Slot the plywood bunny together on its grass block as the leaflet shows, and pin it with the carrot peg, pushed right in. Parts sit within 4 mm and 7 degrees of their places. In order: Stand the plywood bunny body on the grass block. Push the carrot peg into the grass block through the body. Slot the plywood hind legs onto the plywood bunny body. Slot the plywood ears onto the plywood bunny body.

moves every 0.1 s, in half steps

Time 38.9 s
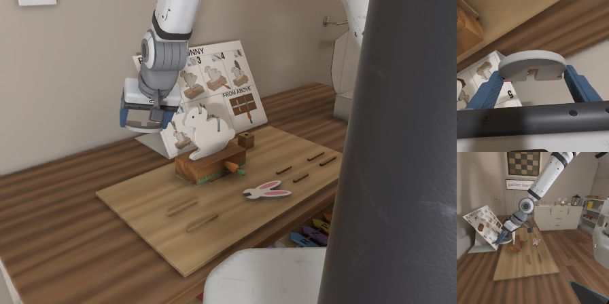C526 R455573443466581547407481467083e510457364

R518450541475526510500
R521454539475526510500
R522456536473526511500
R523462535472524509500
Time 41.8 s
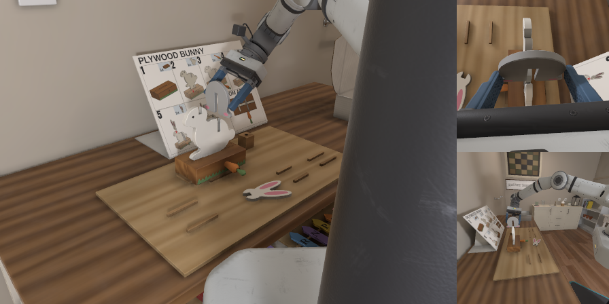C526 R498568464441570459432484572083e541496401

hold
R499504498
R501508497498500501500
R501516497
R502524499498498501500
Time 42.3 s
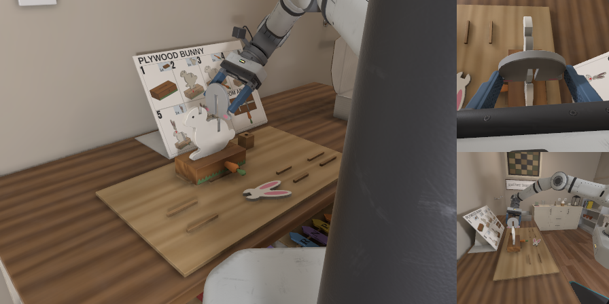C526 R498570464441569459432485572083e542498401

R500532500
R500536500
R499538498
R501536497
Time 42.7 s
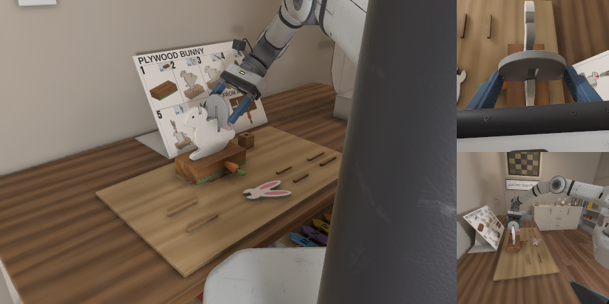C526 R498577464441569458432485572083e541503403

R500536500
R500538500
R500538500
R502538499
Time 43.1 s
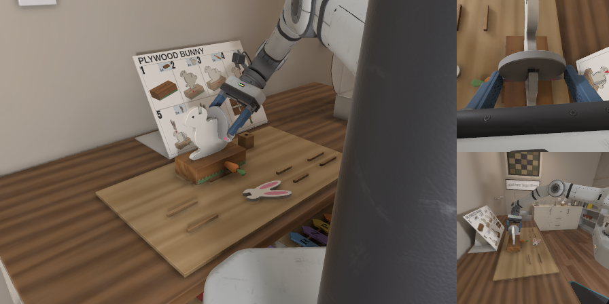C526 R498585464441569458432485572083e541508404

R502534499
R500532500
R500526500
R500520500
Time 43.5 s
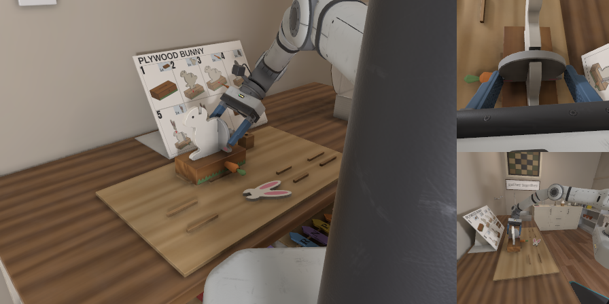C526 R498592464441569458432485571083e541513405

R500514500
R500508500
R500500500
R500498500
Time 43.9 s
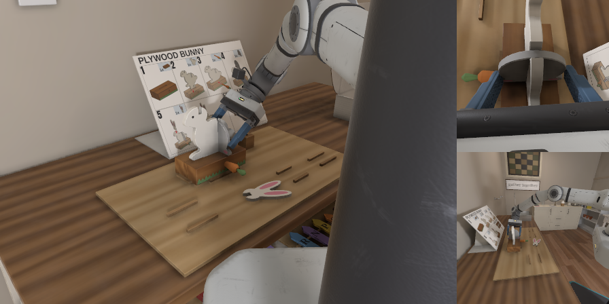C526 R498593464441569458432485572083e541514405

hold
hold
hold
R502498499500500500515
hold
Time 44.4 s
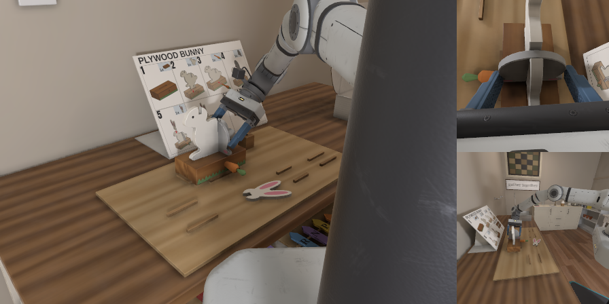C526 R498593464441569458432485572084e541514405

R500498500
hold
R500498500
R508488504
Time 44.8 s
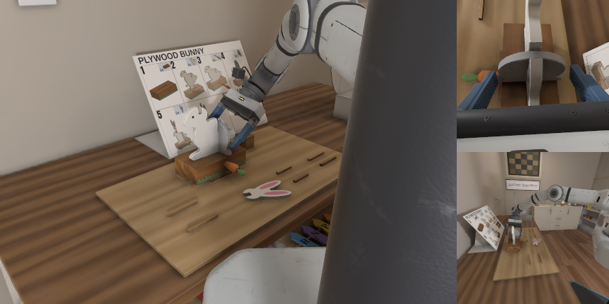C526 R498593464441569458432485572098e541514405

R517474508
R531448506500504500500
R541428497499508498462
R545422467497514495500
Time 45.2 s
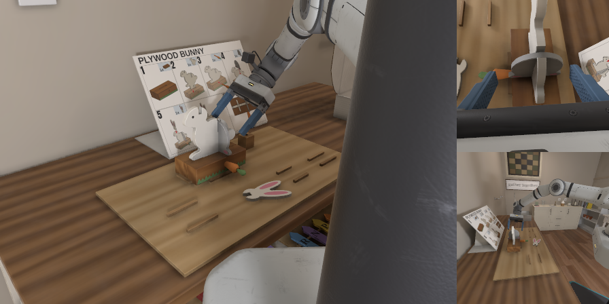C526 R505581464440569460435486574098e545506404

R543434438496518493500
R540462413494524492500
R542490402493526490500
R541524400493526490500
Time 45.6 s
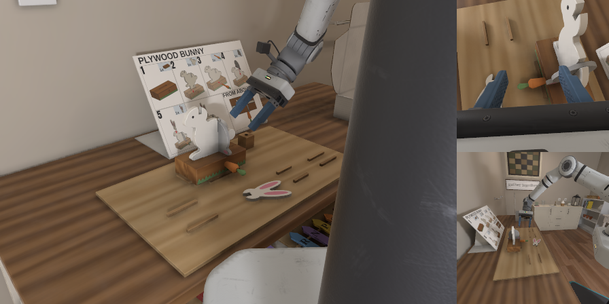C526 R513575446437571468448492585064e550478394

R537550408495524489500
R532574418496520491500
R527584429496516493500
R518590444496514493500
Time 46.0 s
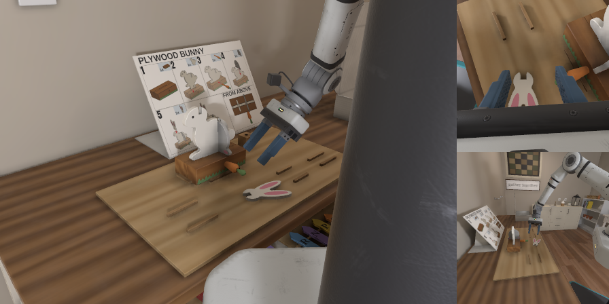C526 R519591430437573475461497592060e554472390

R508584458497510495500
R499564474
R494542487499502498500
R495520496
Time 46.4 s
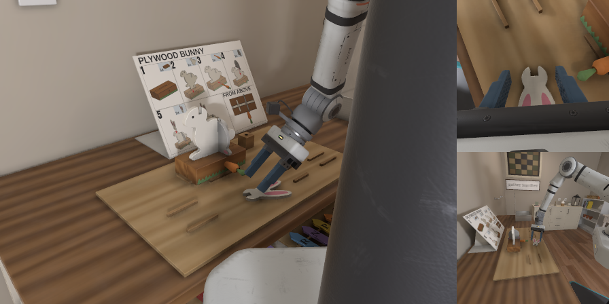C526 R518603425437574476464499593060e554478393

hold
hold
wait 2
R497508499
R494516499
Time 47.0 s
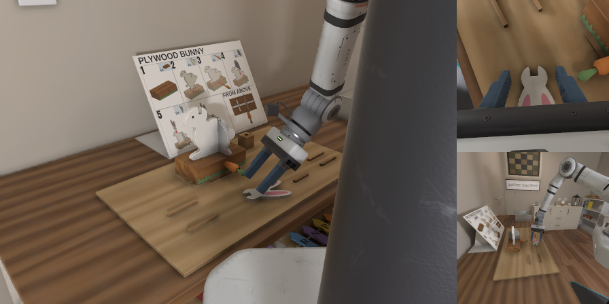C526 R518604425437574477464499593060e554479394

R491526497
R491528497
R493524497
R496514498
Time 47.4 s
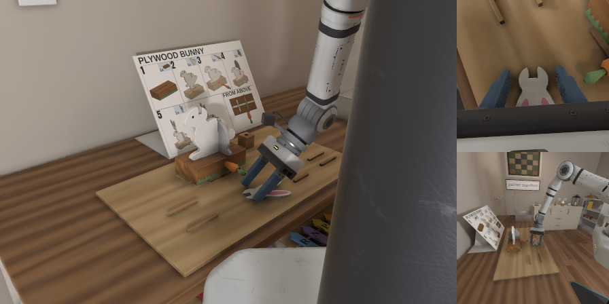C526 R516609425437574476464499593060e552483396

hold
hold
R500500500500498500460
R500500500500498500460
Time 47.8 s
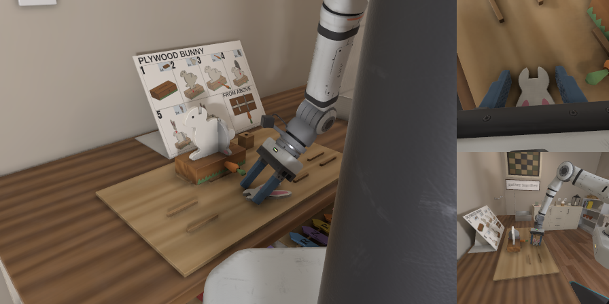C526 R516610424438574476464499593060e552484396

R500500500500500500460
R500500500500500500460
R500500500500500500460
R500500500500500500490
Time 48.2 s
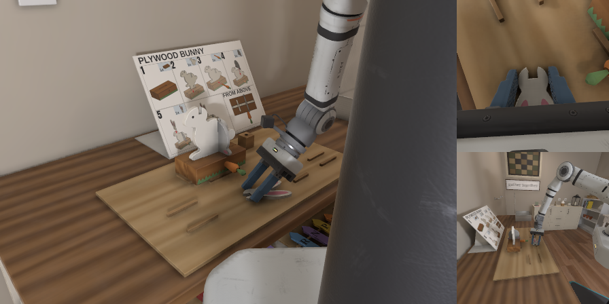C526 R516610424438574476463499593041e552484396

R500498500500500500490
R500498500500500500490
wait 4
R500490500
R500478500
R500458500503498501500
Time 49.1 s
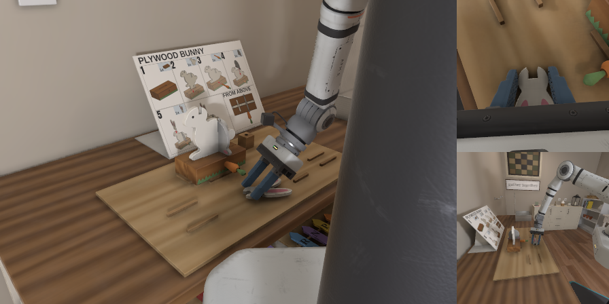C526 R516608425438574476464499593041e552482396

R498444501504494502500
R493440504511484505500
R488448508517476510500
R486464512519472514500
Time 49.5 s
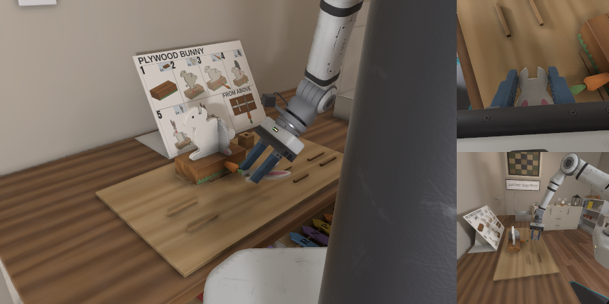C526 R515597426437574476455491589041e551474391

R488474511519470514500
R488480511522470514500
R486480512523470513500
R486482512522470514500
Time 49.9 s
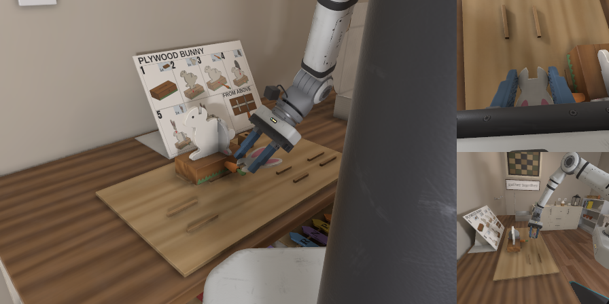C526 R512592428436572473438473574041e550473391

R489482512522470514500
R489482512522470514500
R488482511522472514500
R487482509522472514500
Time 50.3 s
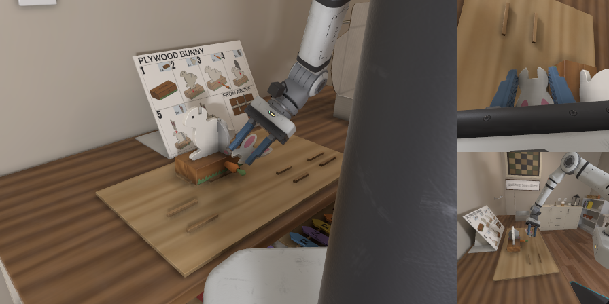C526 R510588431435570470428456554041e549474391

R488482511522470514500
R488482511522470514500
R488482511522470514500
R486482512522472514500
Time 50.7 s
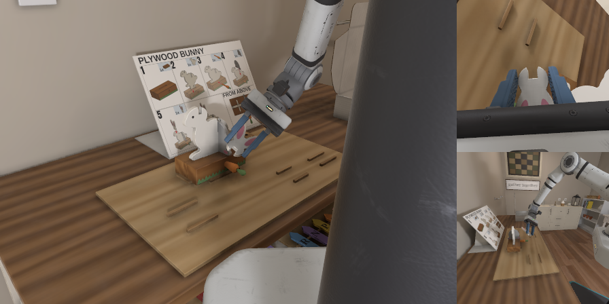C526 R507585433435569467424442529041e548474391

R488482511522472514500
R488482511522472514500
R488482511522470514500
R489482512523470516500
